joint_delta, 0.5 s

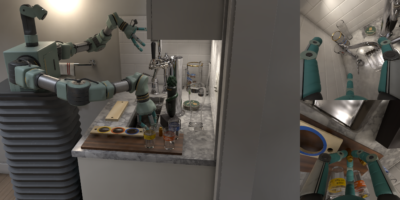R joints 83 35 -86 75 104 -96 77, 643 -251 46, 21 -3 -98, 97 -12 21, 13, tips 0 -16 146, 11 6 147, -13 7 146. L joints 83 58 -45 110 96 -102 156, 602 333 356, 81 -11 -57, -14 -99 0, 142, tips 0 82 147, 71 -41 147, -71 -41 147. Torso joints 415. Base. Camera 681 -1472 678, -3 93 -37, 100 3 -2

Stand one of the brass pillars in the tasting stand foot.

R538504500508542461517487t500506497i491496495m508496496 L500500500501500500500500 B500500500
